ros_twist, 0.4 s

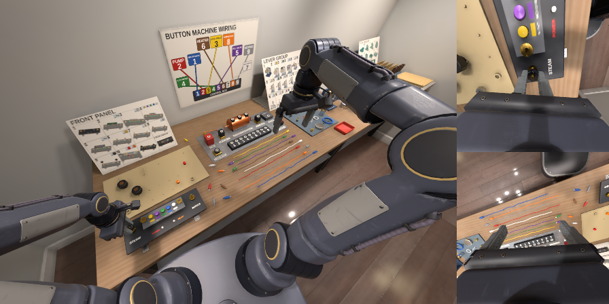R 380 -366 355, 0 0 -100, 0 100 0, 110. L 320 289 72, 0 0 -100, -100 2 0, 21. Base. Camera 46 -24 704, 62 -20 -75, -31 -95 0

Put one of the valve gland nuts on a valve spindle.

right_twist: {linear: {x: 0.000, y: 0.000, z: 0.000}, angular: {x: 0.00, y: 0.00, z: 0.00}}
right_gripper: {position: 0.110}
left_twist: {linear: {x: 0.000, y: 0.000, z: -0.007}, angular: {x: 0.00, y: 0.00, z: -0.03}}
left_gripper: {position: 0.000}
cmd_vel: {linear: {x: 0.000, y: 0.000}, angular: {z: 0.000}}
